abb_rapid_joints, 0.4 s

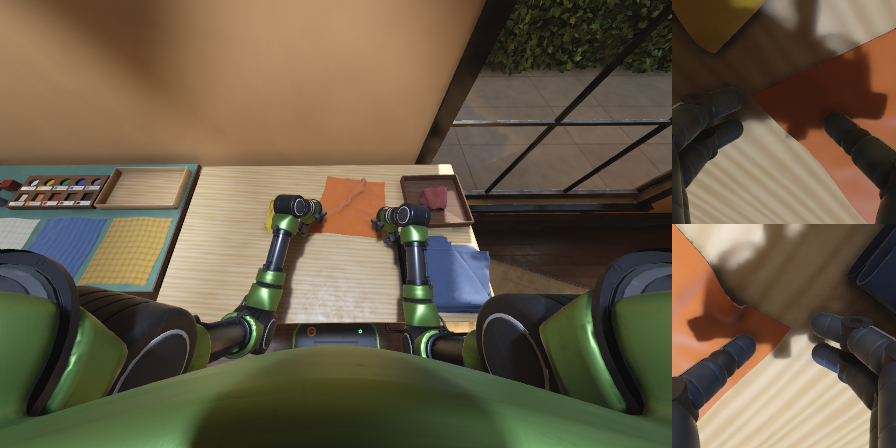R joints 1 -6 111 26 -76 138, 472 -184 829, -2 -2 -100, -75 -66 3, 38, tips 0 -28 146, 12 26 147, -12 26 147. L joints -12 1 103 22 -72 145, 505 89 827, -1 1 -100, 68 -73 -2, 54, tips 0 36 145, 12 -36 147, -12 -36 147. Torso joints 638. Base. Head 0 62. Camera 97 0 1625, 47 0 -88, 0 -100 0
T_ROB_R: MoveAbsJ [0.9,-5.6,110.5,25.6,-75.9,137.6], vmax, fine, tool0;
T_ROB_R: g_MoveTo 37.5;
T_ROB_R: Set_thumb [0.0,-28.1,146.0];
T_ROB_R: Set_index [11.5,26.5,146.5];
T_ROB_R: Set_middle [-11.5,26.5,146.9];
T_ROB_L: MoveAbsJ [-12.3,1.3,102.7,22.1,-71.7,144.7], vmax, fine, tool0;
T_ROB_L: g_MoveTo 54.4;
T_ROB_L: Set_thumb [0.0,35.8,145.2];
T_ROB_L: Set_index [11.5,-35.7,146.7];
T_ROB_L: Set_middle [-11.5,-35.7,146.7];
Set_torso [638.0];
Set_base [0.0,0.0,0.0];
Set_head [-0.1,62.0];

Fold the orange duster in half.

T_ROB_R: MoveAbsJ [-0.3,-3.4,109.3,24.6,-74.9,140.5], vmax, fine, tool0;
T_ROB_R: g_MoveTo 47.9;
T_ROB_R: Set_thumb [0.0,-33.6,146.0];
T_ROB_R: Set_index [11.5,32.9,146.5];
T_ROB_R: Set_middle [-11.5,32.9,146.9];
T_ROB_L: MoveAbsJ [-11.8,2.5,102.0,24.3,-72.7,141.5], vmax, fine, tool0;
T_ROB_L: g_MoveTo 55.1;
T_ROB_L: Set_thumb [0.0,36.5,145.2];
T_ROB_L: Set_index [11.5,-35.6,146.7];
T_ROB_L: Set_middle [-11.5,-35.9,146.6];
Set_base [0.0,0.1,0.0];
